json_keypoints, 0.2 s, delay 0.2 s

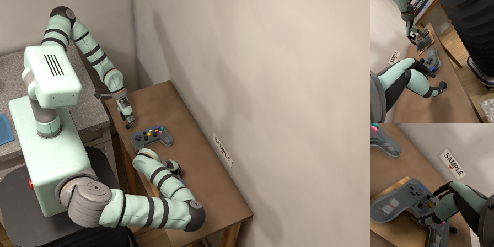R 372 -39 35, 0 0 -100, 100 -2 0, 40, tips 12 3 105, 13 74 105, 5 38 53. L 315 274 43, 0 -1 -100, -25 97 -1, 17, tips 13 -19 104, 13 -60 105, 5 -37 62. Base. Camera 4 -836 1452, 29 55 -78, 90 -43 3
{"right": {"points": [371.3, -38.8, 154.9, 341.9, -38.5, 34.7, 401.8, -39.6, 35.0], "thumb": [12.0, 3.2, 104.7], "index": [13.0, 73.8, 105.4], "middle": [5.3, 37.6, 53.1]}, "left": {"points": [314.9, 274.3, 163.2, 310.1, 291.7, 43.1, 319.6, 255.6, 43.3], "thumb": [12.5, -18.8, 104.3], "index": [13.0, -60.3, 105.5], "middle": [5.5, -37.1, 62.0]}, "base": [0.0, 0.0, 0.000]}

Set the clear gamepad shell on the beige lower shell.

{"right": {"points": [371.3, -39.3, 166.1, 349.7, -39.2, 46.0, 394.3, -40.0, 46.2], "thumb": [14.0, 25.2, 102.7], "index": [14.4, 52.5, 103.6]}, "left": {"points": [314.5, 274.3, 163.2, 309.7, 291.8, 43.1, 319.3, 255.4, 43.3], "thumb": [12.7, -18.5, 104.3], "index": [12.9, -60.3, 104.8], "middle": [5.4, -37.2, 61.4]}, "base": [0.1, 0.0, 0.000]}
